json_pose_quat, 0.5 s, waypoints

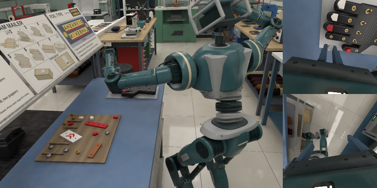R 312 -310 321, 0 0 -100, 0 -100 0, 110. L 520 389 75, -2 1 -100, -61 -79 0, 17. Base. Camera -787 800 646, 82 -38 -43, -44 -90 -5
{"right": {"position": [0.312, -0.310, 0.321], "rotation": [0.001, -1.000, 0.000, 0.000], "gripper": 0.110}, "left": {"position": [0.520, 0.389, 0.075], "rotation": [0.002, -0.946, 0.323, 0.009], "gripper": 0.017}, "base": [0.000, 0.000, 0.000]}

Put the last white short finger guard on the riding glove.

{"right": {"position": [0.312, -0.310, 0.322], "rotation": [0.001, -1.000, 0.000, 0.001]}, "left": {"position": [0.542, 0.374, 0.067], "rotation": [0.002, -0.956, 0.294, 0.006], "gripper": 0.009}}
